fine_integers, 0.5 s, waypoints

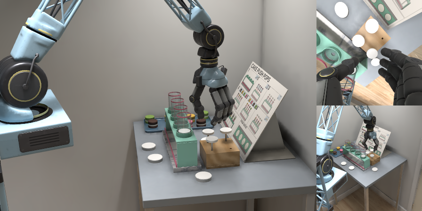R 672 -11 188, 0 -3 -100, 43 -90 2, 54, tips 0 -39 176, 30 37 178, 0 38 178, -30 37 178. Base. Camera -34 -1367 761, 34 88 -33, 93 -37 -4
67243,-1116,18826,30375,6917,-102,5356,0,-3931,17625,3034,3718,17805,0,3755,17847,-3034,3730,17794,0,0,0

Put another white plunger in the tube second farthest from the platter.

67049,-2791,14059,30639,5201,56,5405,0,-3963,17627,3034,3719,17798,0,3707,17847,-3034,3741,17788,15,1,1
